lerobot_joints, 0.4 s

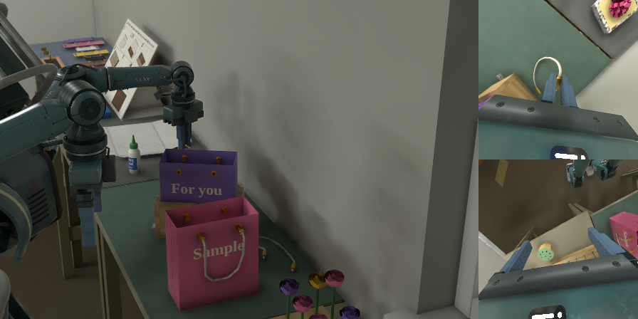R joints 17 129 16 109 -41 105 -154, 273 -353 1259, 0 0 -100, 0 100 0, 110. L joints 115 75 -115 72 -84 91 124, 439 567 1010, 0 0 -100, 79 62 0, 10. Torso joints 402. Base. Camera 418 -1532 1884, 8 91 -40, 100 -9 0
{"right_j1.pos": 17.0, "right_j2.pos": 129.1, "right_j3.pos": 16.1, "right_j4.pos": 109.2, "right_j5.pos": -40.9, "right_j6.pos": 105.1, "right_j7.pos": -154.1, "right_grip.pos": 100, "left_j1.pos": 115.1, "left_j2.pos": 75.3, "left_j3.pos": -115.4, "left_j4.pos": 72.3, "left_j5.pos": -84.0, "left_j6.pos": 90.9, "left_j7.pos": 123.8, "left_grip.pos": 9, "t1.pos": 402.4, "forward.pos": 0.0, "left.pos": 0.0, "turn_left.pos": 0.0}

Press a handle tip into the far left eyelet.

{"right_j1.pos": 17.0, "right_j2.pos": 129.0, "right_j3.pos": 16.1, "right_j4.pos": 109.3, "right_j5.pos": -40.9, "right_j6.pos": 105.1, "right_j7.pos": -154.1, "right_grip.pos": 100, "left_j1.pos": 121.1, "left_j2.pos": 63.3, "left_j3.pos": -114.2, "left_j4.pos": 54.1, "left_j5.pos": -81.7, "left_j6.pos": 101.1, "left_j7.pos": 100.9, "left_grip.pos": 0, "t1.pos": 402.7, "forward.pos": -0.1, "left.pos": 0.1, "turn_left.pos": 0.0}
